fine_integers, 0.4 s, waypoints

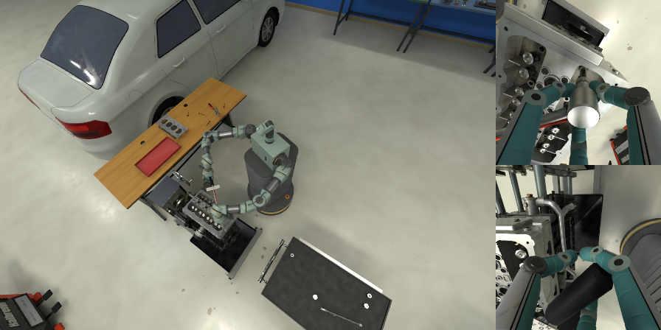R 548 -183 936, 26 5 -96, -94 23 -24, 17, tips 0 -10 147, 12 4 147, -2 27 144. L 666 199 978, 12 2 -99, 27 96 5, 14, tips 0 24 146, 12 -4 146, -9 -4 145. Base. Camera 645 713 2515, -24 -44 -87, -79 61 -9
54755,-18311,93573,-18080,22655,-1850,1714,0,-1009,14653,1200,371,14736,-157,2701,14424,66648,19932,97776,4134,29957,583,1448,0,2358,14583,1160,-421,14561,-884,-422,14549,0,0,0

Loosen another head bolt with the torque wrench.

64598,-20679,95372,-20027,20956,-2007,1462,0,-985,14629,51,805,14419,699,-3065,12312,66867,19991,97815,815,30199,248,2751,100,-1043,12482,-2115,1737,11415,1653,2138,11650,5,-1,-1
